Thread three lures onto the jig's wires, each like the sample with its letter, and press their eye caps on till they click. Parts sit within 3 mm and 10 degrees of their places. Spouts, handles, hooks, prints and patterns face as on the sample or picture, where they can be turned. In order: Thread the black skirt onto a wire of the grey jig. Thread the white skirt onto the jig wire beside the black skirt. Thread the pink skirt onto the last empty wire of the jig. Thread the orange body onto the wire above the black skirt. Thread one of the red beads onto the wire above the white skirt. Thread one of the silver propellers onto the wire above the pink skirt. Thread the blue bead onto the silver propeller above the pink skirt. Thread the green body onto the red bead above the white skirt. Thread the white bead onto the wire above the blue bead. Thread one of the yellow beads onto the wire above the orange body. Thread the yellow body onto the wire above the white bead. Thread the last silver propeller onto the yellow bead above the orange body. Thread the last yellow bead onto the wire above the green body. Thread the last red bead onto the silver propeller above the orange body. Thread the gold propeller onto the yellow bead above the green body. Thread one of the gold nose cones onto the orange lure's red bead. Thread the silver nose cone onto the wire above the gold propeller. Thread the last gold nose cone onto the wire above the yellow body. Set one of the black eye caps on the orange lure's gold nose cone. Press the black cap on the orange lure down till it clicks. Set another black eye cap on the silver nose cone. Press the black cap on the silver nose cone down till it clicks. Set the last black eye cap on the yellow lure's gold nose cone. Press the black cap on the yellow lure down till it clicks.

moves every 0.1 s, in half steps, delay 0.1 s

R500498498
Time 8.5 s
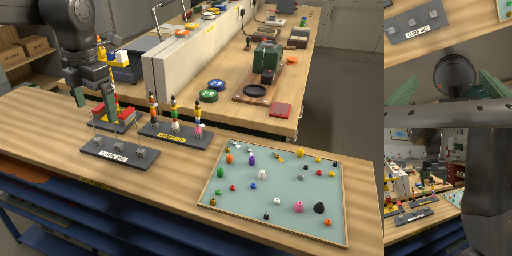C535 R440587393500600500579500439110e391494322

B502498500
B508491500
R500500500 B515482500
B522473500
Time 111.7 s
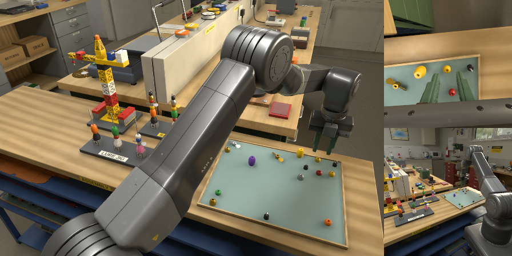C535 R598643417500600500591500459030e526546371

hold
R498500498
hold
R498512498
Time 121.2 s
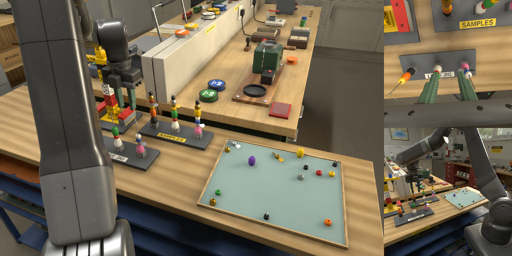C535 R448613441500600500591500459035e448508361

R604520484
R604520484
R602520482
R602522482
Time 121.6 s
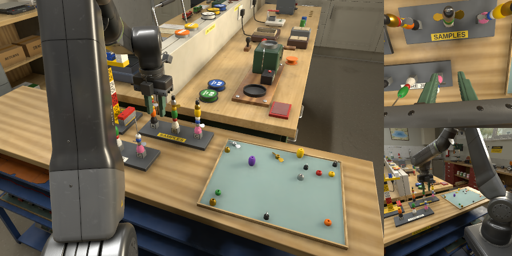C535 R468617439500600500591500459035e457508363

R604522484
R604520484
R602520484
R602520484
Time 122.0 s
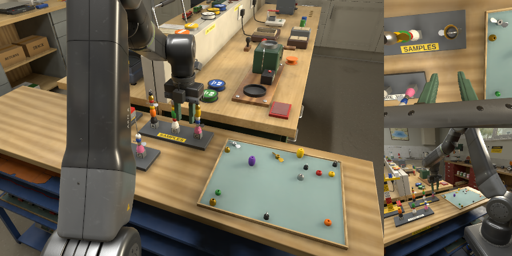C535 R494623435500600500591500459035e468510365

R604520484
R604520484
R602520482
R602520482
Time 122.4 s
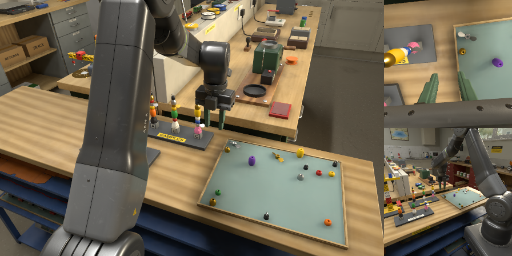C535 R517628432500600500591500459035e479514368

R602520484
R602522484
R602522484
R602520484
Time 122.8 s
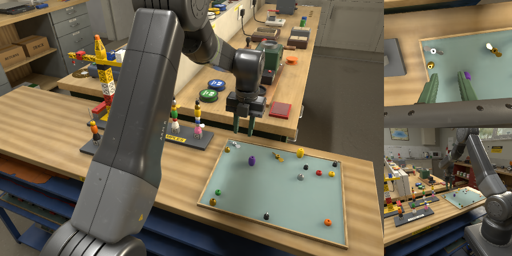C535 R540633429499600500591500459035e492520371

R602520484
R602522486
R600522486
R596520484
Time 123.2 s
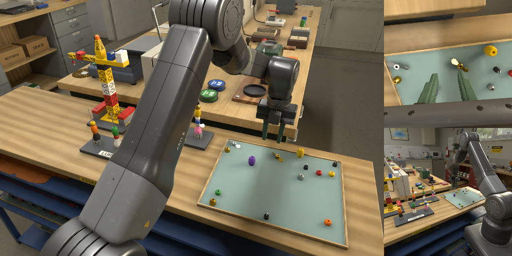C535 R563638426500600500591500459035e506529373

R590516486
R568512488
R544508493
R520504496
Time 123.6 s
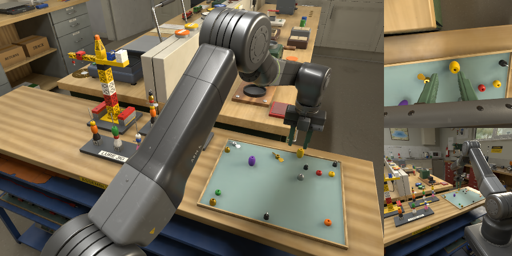C535 R582642424499600500591500459035e518539374

R504500498
hold
hold
hold
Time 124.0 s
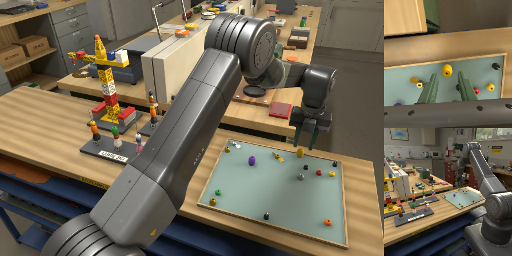C535 R585643423500600500591500459035e519541374

hold
R496498500
hold
R496498500
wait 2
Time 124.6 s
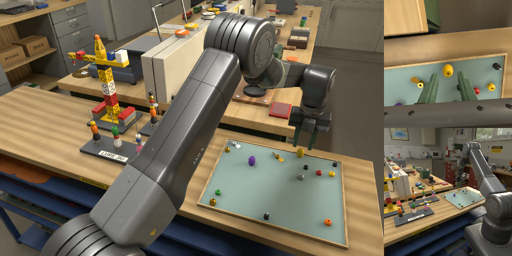C535 R585643423500600500591500459035e519541374

hold
R498520498
R500538500
R500538500
R498524498
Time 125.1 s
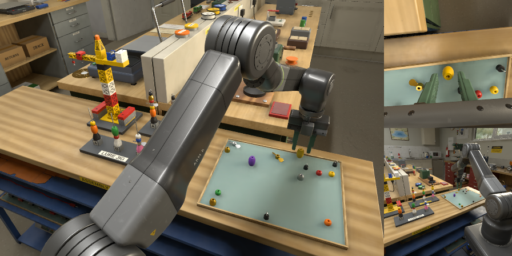C535 R585647423500600500591500459035e520543375

R498512498
hold
hold
R498498498500500500482
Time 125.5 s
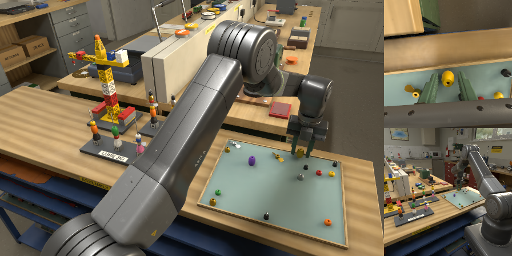C535 R585651423500600500591500459035e521545376

hold
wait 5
R498498500500500500494
hold
hold
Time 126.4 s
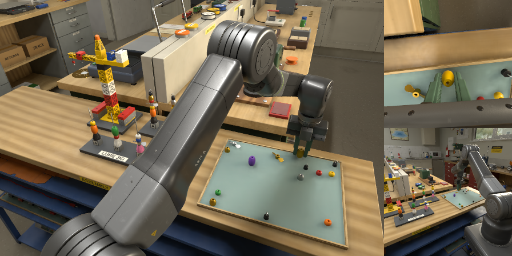C535 R585651424500600500591500459021e521545376

hold
R484478498
R466460499
R436452501
R412458502
